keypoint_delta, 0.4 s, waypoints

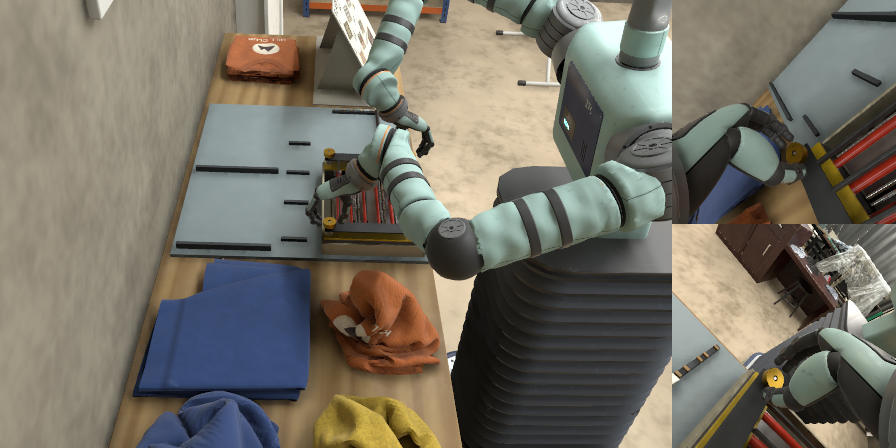R 206 838 1224, 0 100 0, 100 0 8, 29, tips 13 19 104, 20 60 105, 5 61 105. L 27 838 979, 0 100 0, 100 0 8, 30, tips 13 -18 105, 20 -60 105, 6 -61 105. Base. Camera 927, 3 66 75, 100 -5 0

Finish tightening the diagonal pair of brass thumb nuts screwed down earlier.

R500508500505500508495500492t500500500i500500500m500499500 L499508500493500492511500508t500494499i500501500m500502500 B500500500
